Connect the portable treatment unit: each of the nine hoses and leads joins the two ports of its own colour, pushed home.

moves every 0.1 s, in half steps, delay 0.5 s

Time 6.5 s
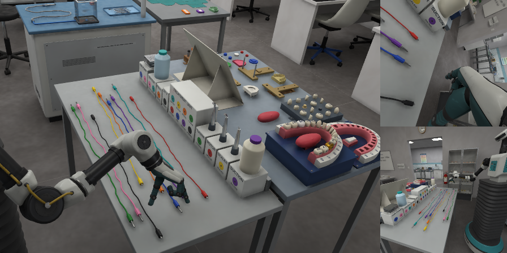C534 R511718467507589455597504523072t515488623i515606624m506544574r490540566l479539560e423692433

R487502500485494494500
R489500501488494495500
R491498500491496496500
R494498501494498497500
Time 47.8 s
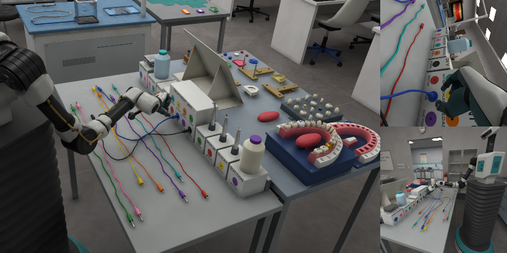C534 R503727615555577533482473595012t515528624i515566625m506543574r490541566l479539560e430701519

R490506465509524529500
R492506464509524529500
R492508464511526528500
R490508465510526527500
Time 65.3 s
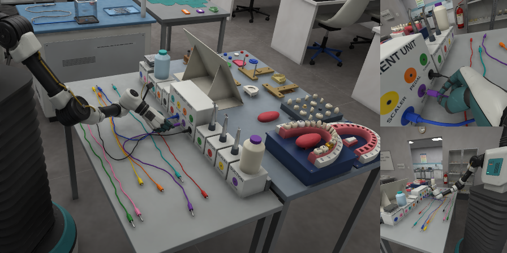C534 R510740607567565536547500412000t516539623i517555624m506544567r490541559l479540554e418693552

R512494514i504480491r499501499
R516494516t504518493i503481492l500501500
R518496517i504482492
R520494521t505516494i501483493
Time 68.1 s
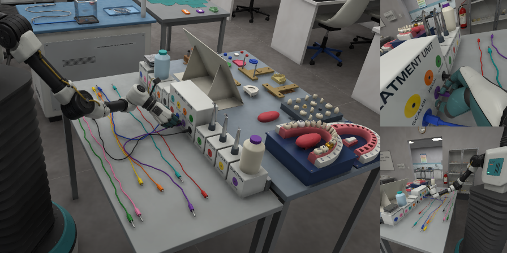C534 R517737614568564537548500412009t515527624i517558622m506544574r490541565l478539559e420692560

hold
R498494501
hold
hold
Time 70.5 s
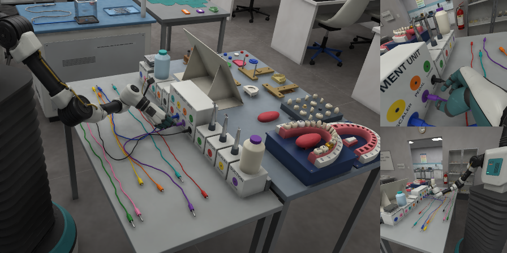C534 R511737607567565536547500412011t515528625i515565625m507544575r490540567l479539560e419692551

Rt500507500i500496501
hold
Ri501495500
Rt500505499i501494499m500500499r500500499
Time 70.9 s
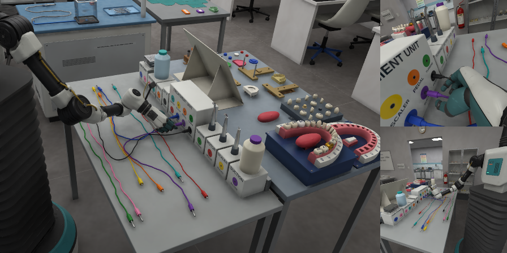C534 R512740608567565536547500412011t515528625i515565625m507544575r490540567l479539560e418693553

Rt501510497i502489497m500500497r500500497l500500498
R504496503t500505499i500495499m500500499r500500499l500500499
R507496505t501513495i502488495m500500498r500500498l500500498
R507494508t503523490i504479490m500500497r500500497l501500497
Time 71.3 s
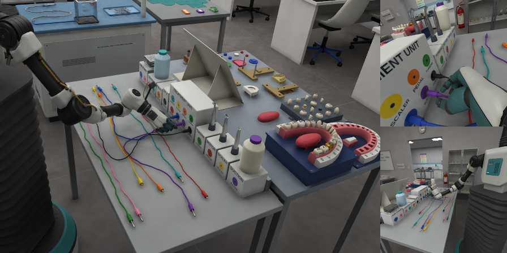C534 R512740608567564536547500412004t515534625i515562626m507544575r490540567l479539560e418693553

R507494510t504524489i505477489
R511494512m500500497r500500497l501501498
R513494516t504523490m500500497r500500497l501501498
R516492516m500500497l500501498
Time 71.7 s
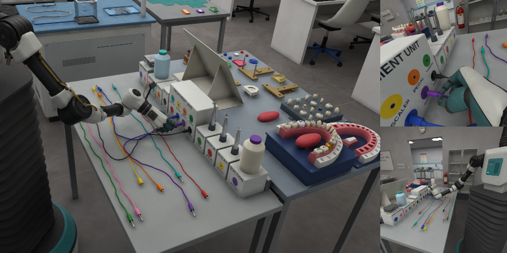C534 R512740608567565536547500412000t514537624i516556625m507544573r490540565l478539559e418693554

R519492519t505522491m500500497r500501497l500500498
R523494522t505521491i504479490m500500497l500500498
R524494523t505521492i504479491m500500497r500501498l500501498
R529492525t505520492i504480491m500500497r500501498
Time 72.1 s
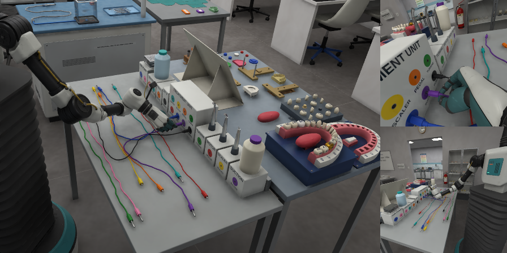C534 R513740608567565535546500411000t513539623i516556625m507544569r490540561l479540555e418693556

R532492526m500501498l500501499
Rr499501499l500501499
hold
hold
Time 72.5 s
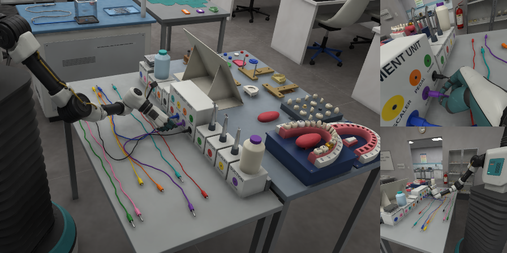C534 R513740608567565534546500411000t512539623i516556624m507544565r490541558l479540553e419693557

R517494518t506523491i504479491r500501499
R517494518
hold
R515494515
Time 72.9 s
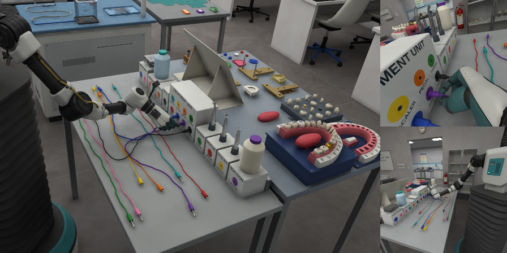C534 R515740610567565534546500411000t512539623i516555624m507545563r490542557l478542551e419693560

R508496511t506521492i504481492
R503496505t505520492
R498498501t505518493i503482493
R496498500t504516494i503485494r500500501
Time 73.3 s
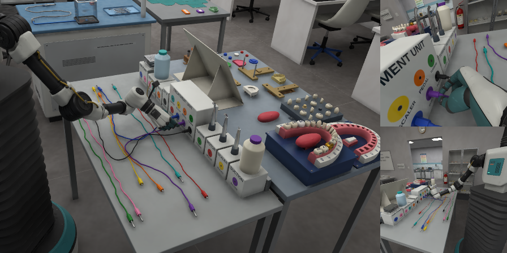C534 R515740610567565535546500411000t512539623i516555624m507545563r490543556l478542551e419693560

R496498500t503507497i501494497m500500503r500499504l500500502
Rt502496500i500504500m500497507r500498508l501497505
Rt502492501i499508501m500499506r500499506l501497507
Rt502492501i499509501
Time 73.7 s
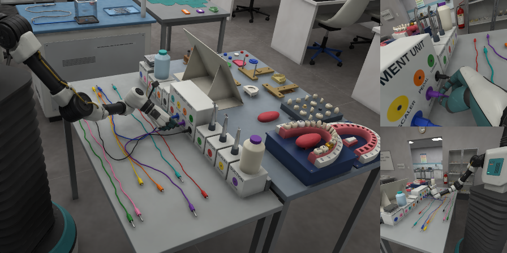C534 R515740610567565535547500412000t513539624i516555624m507545563r490543556l478542551e419693558

Rt501494501i499506501m499500502r500500502l500500504
Rt500498500i500502500m499500502r500500502l500500502
Ri500499500m500500502
R491486500t499497500i499502500m500500502r500499501
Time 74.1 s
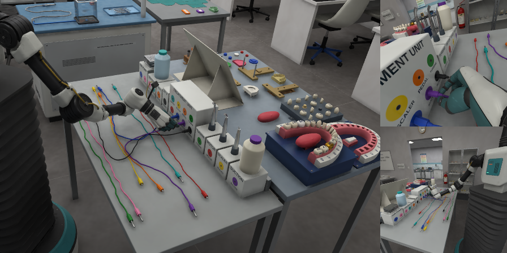C534 R515740609567565536547500412001t515535624i516559625m507543569r490541563l479539556e419693556

R476468502m500500502r500499501
R459450509499494498500i500502500m500500502
R448438521497484499500t500499500i500501500m500500502
R446438531496472500500
R453446535494466501500
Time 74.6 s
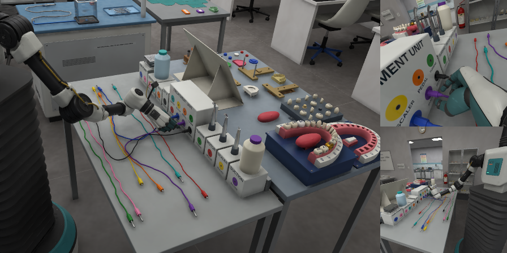C534 R515740609567564536547500412009t516530624i516564625m506544571r490541565l478539559e419693556

R460458535495462503500
R466464534495462503500
R468470533494460501500
R470474532494462501500
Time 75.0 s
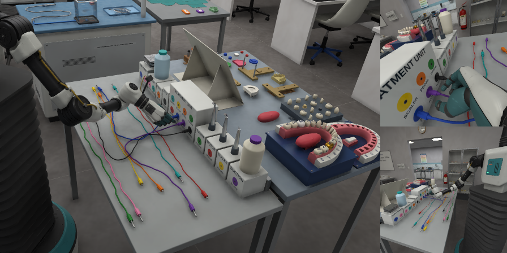C534 R506730612565565540554499416013t515527625i515566625m506543574r490540566l478539560e420690546

R471478534494460501500
R471482534494460501500
R473486533494462501500
R473486533494462501500
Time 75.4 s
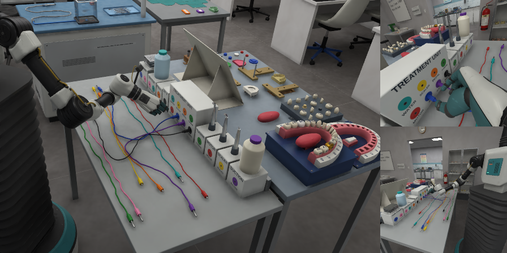C534 R499723619553567552572497430013t515527624i515567625m506543574r490540566l478539560e423685539

R473490535494462501500
R474494537495462503500
R474496537495462503500
R474498537494460501500
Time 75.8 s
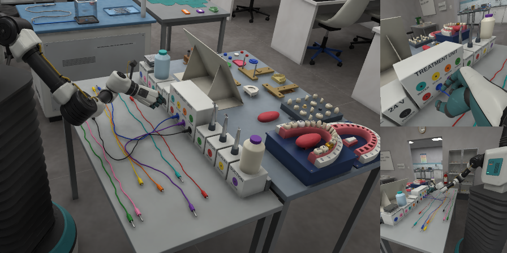C534 R491719626535570562590495456013t515527624i515567625m506543574r490540566l478539560e430674532

R474502537494460501500
R474506537494462501500
R474508539494462501500
R475510538494462501500
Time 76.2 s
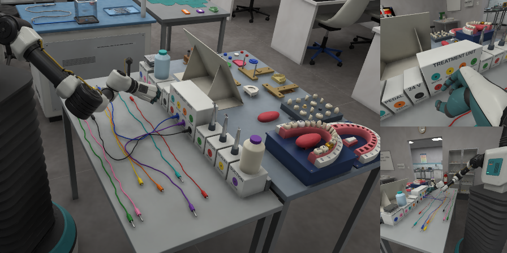C534 R486717633519573566598494479013t515527624i515567625m506543574r490540566l478539560e434667531

R475514541494462501500
R473518542494462501500
R470524546494462501500
R469530548494462501500
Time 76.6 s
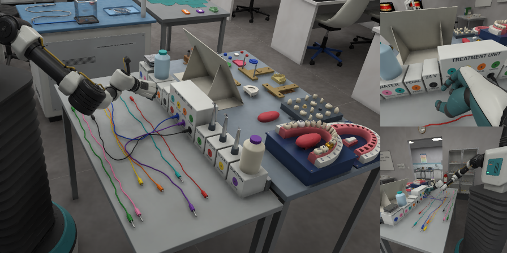C534 R480719641497576564599495510013t515527624i515567625m506543574r490540566l478539560e435667532

R467538552493466499500
R465544553495472498500
R467544548496480500500
R473538535
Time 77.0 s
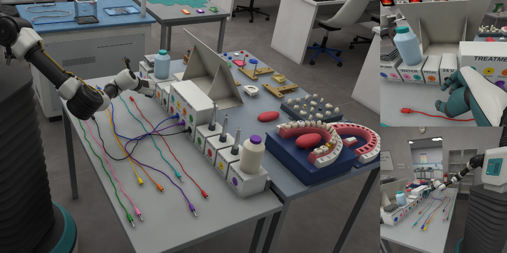C534 R474723649479579558593498537013t515527624i515567625m506543574r490540566l478539560e431676538

R484524520
R492510507
hold
hold
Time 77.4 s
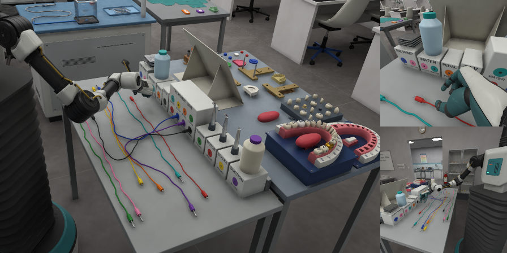C534 R468730658468580550584499555013t515527624i515567625m506543574r490540566l478539560e426686548

hold
hold
R498498501
hold
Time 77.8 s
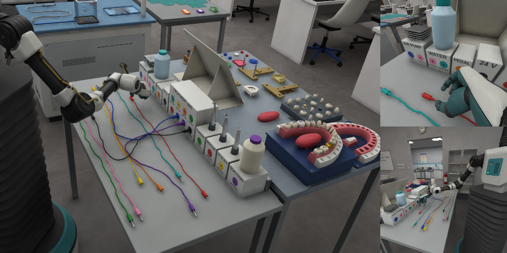C534 R464736663465581548581500559013t515527624i515567625m506543574r490540566l478539560e421692555

hold
hold
R491506512
R484518525
R477530537502498499500
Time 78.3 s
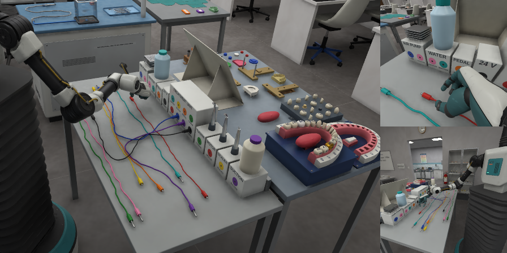C534 R464736663466581547581500558013t515527624i515567625m506543574r490540566l478539560e421692555

R476536540
R480536531
R486534521
R494528510
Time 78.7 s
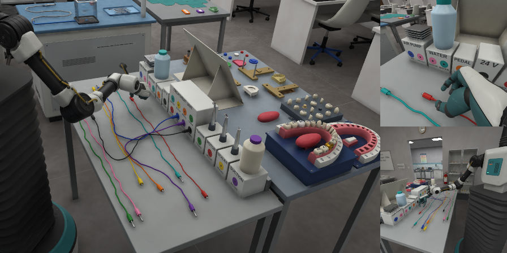C534 R463738665465581547581500558013t515527624i515567625m506543574r490540566l478539560e420692556

R496518505
R497508499
hold
hold
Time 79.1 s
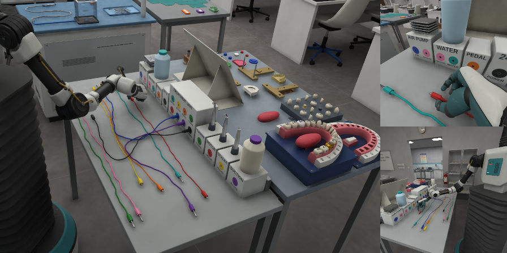C534 R459746672465581548581500559013t515527624i515567625m506543574r490540566l478539560e412698567

Rt498505500i500495500
Rt499505500
Ri501494500
Rt499506500i501494500
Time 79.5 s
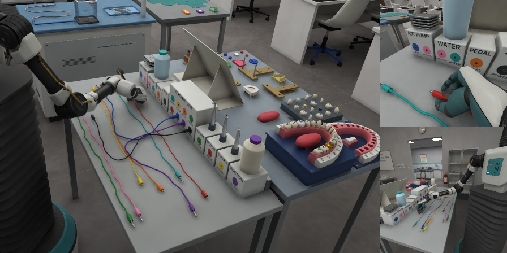C534 R459749673465581548581499559013t516527624i515567625m506543574r490540566l478539560e411698568

Rt498505500i500494500
Rt498505500i500494500
Rt498503499i500497499
Rt499511496i502489496m500500499r500500499l500500499
Rt500520492i503481492m500500497r500500497l501500497
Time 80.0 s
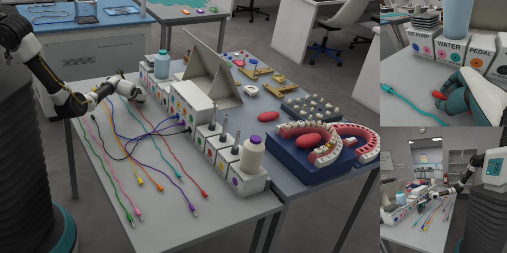C534 R459749673466581548581499559007t517531625i516562626m506543574r490540566l478539560e411698568

Rt501526489i504477489
Rt501525490m500500497r500500497l501501497
Rm500500497r500500497l501501497
Ri503477490m500500497
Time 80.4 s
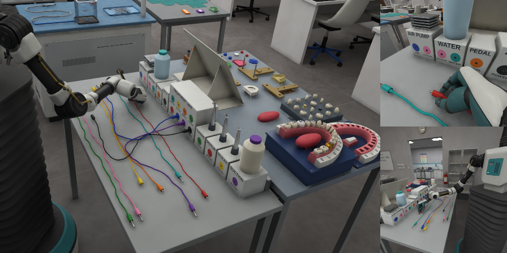C534 R459748673466581548581499559004t517532625i516559626m506543574r490540566l478539560e411698568

Ri503476489m500500497r500500497l500500498
hold
Rm500500497r500501497l500500498
R500490496
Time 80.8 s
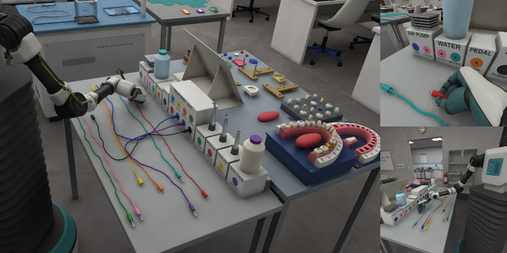C534 R459749673465581548581499559001t517535624i517557625m506543571r490540563l479539556e411698568

R502470492
R509448484500506500500t501520492i504479491m500500497r500501499l500501499
R517440468500516500500t501513496i503486495r500501499
R521446459500528500500t501511497i502489496m500501498l500501499
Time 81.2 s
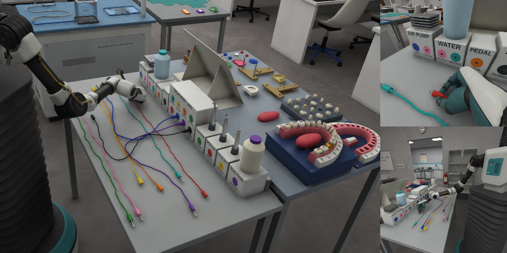C534 R459749673465581548581499559001t517535624i516557625m506544568r490540559l479540554e411698568

R520460462500534500500m500501499r499501499l500501499
R519472467500536500500t501514496i502486495
R518480470500538500500t501517494i502484494r499501499
R516484471500538500500t502519494i503482493
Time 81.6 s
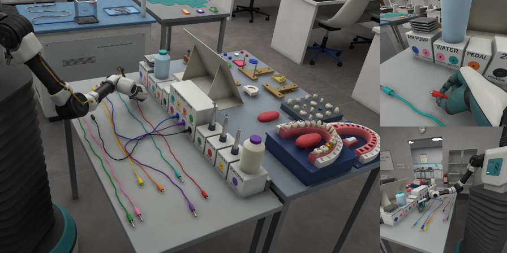C534 R460744671466581548582500558001t516535624i516557625m507544565r490541557l479540552e413697565

R516486471502538499500t502521492i503479491r500501500
R517488473502538499500t502523491i504477490
R515490474502538499500t502515494i500483493
R515492474500538500500t505510497i497488495
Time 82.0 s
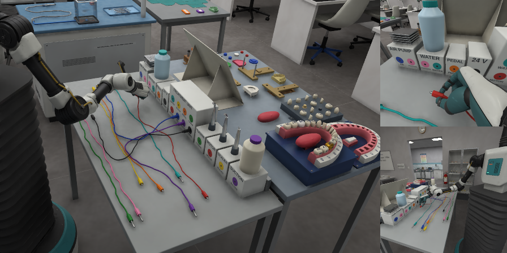C534 R465735663478581554592500538002t516534624i516558626m507545563r490542556l478542551e415696556

R516494475500538500500i499489496
R517494477500538500500
R517496477500538500500i502490497
R517494477500538500500
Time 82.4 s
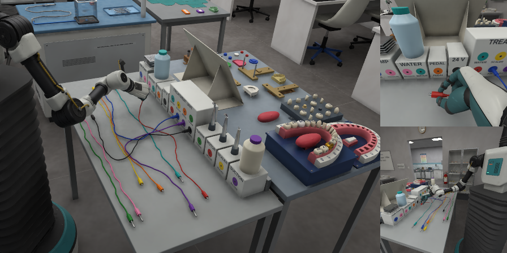C534 R470733657496580559600499509000t513536624i520557626m507545563r490543556l478542551e412697553

R517496477500538500500
R517498477500538500500
R519498476500538500500t500511497i502488496
R519500476500538500500
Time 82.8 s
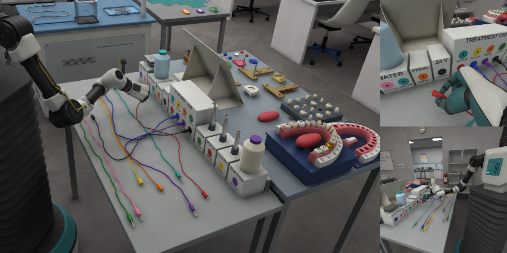C534 R475732651512580559598499481003t518534624i516558625m507545563r490543556l478542551e409699556

R522498477499538498500
R522502477500538500500
R524504478500538500500
R529504478500538500500
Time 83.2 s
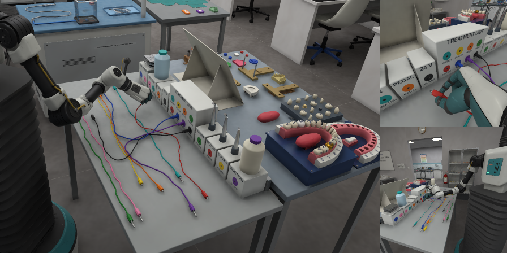C534 R479731647525580554591500458002t518535624i516558626m507545563r490543556l478542551e407700559

R531506477500536500500
R538512477500532500500
R545520478499526498500
R544522485499516498500
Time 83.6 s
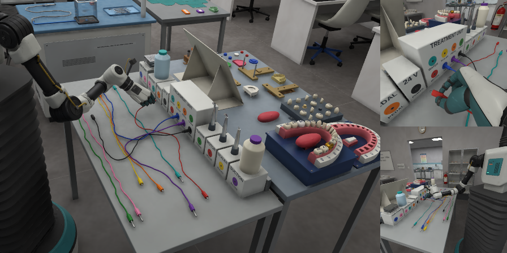C534 R485732641541580544574500433002t518534625i517558626m507545563r490543556l478542551e407700568

R532520496500506500500t500512496i501486495
R519514501t500511497i501488496
hold
hold
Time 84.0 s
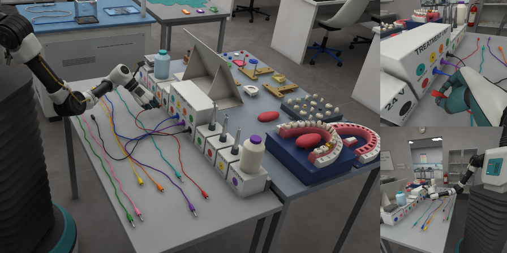C534 R491734636549580535557500418002t518534625i517558626m507545563r490543556l478542551e409699574

hold
hold
R501496502501496497500
R505496504501492497500
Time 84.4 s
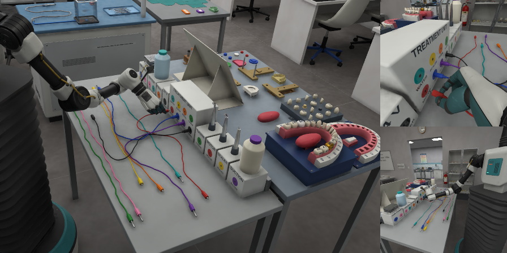C534 R499739635552580531551500414002t518534625i516558626m507545563r490543556l478542551e412697579

R506494506501490497500
R505494504502492499500
R501496502502494499500
hold
